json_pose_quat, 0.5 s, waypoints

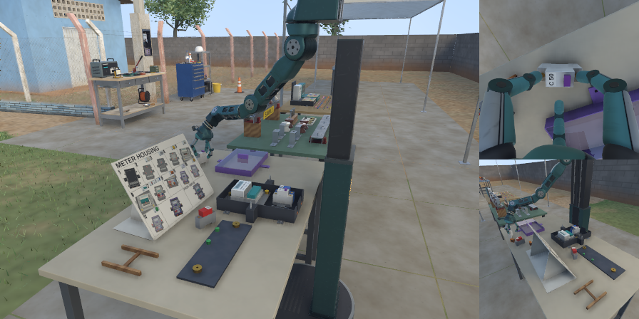R 613 -140 64, 13 -5 -99, -78 -62 -7, 64, tips 0 -40 152, 35 20 152, -35 20 152. Base. Camera -186 1389 646, 34 -88 -34, -93 -36 0
{"arm": {"position": [0.613, -0.140, 0.064], "rotation": [0.005, -0.896, 0.438, -0.068], "gripper": 0.064, "thumb": [0.000, -0.040, 0.152], "index": [0.035, 0.020, 0.152], "middle": [-0.035, 0.020, 0.152]}, "base": [0.000, 0.000, 0.000]}

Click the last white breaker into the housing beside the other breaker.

{"arm": {"position": [0.613, -0.140, 0.060], "rotation": [0.005, -0.896, 0.439, -0.069], "gripper": 0.053, "thumb": [0.000, -0.032, 0.152], "index": [0.028, 0.016, 0.152], "middle": [-0.027, 0.015, 0.152]}}
